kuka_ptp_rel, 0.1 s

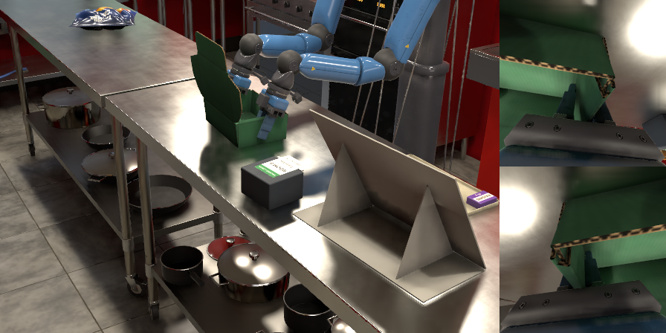R joints -10 14 89 -6 -79 15, 601 -146 995, 40 -4 -91, 9 100 0, 13. L joints -15 17 85 -3 -78 9, 617 88 1004, 42 -5 -91, 9 100 -1, 28. Torso joints 845. Base. Camera 1585 1642 1801, -46 -77 -44, -86 52 0

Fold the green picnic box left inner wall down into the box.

R: GRIP(6.8)
L: PTP_REL {A1 0.00, A2 0.07, A3 -0.08, A4 -0.04, A5 -0.06, A6 0.17}
L: GRIP(15.4)
